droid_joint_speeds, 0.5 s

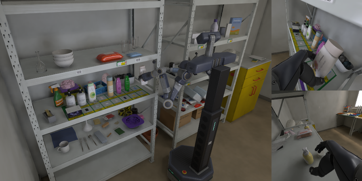R joints 58 48 -53 86 -18 -100 125, 508 -562 107, 55 -43 -71, -58 -81 5, 59, tips 15 10 124, 24 84 125, 6 84 125, -10 40 66, -22 39 59. L joints 76 33 -30 133 29 -100 78, 412 412 211, 76 -27 -59, -26 -96 12, 64, tips 14 -7 124, 23 -86 125, 6 -86 125, -10 -43 56, -22 -42 51. Torso joints 748. Base. Camera -929 1381 942, 74 -48 -47, -55 -84 0

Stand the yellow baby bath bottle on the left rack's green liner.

[-0.37, 0.31, 0.29, -0.64, 0.02, -0.32, 0.32, 0.39, 0.000, 0.000, 0.000, 0.000, 0.000, 0.000, 0.000, 0.000, 0.000, 0.000, 0.000, 0.000, 0.000, 0.000, 0.000, 0.00, 0.00, 0.00, 0.00, 0.00, 0.00, 0.00, 0.49, 0.000, 0.000, 0.000, 0.000, 0.000, 0.000, 0.000, 0.000, 0.000, 0.000, 0.000, 0.000, 0.000, 0.000, 0.000, 0.000, 0.000, 0.000, 0.000]
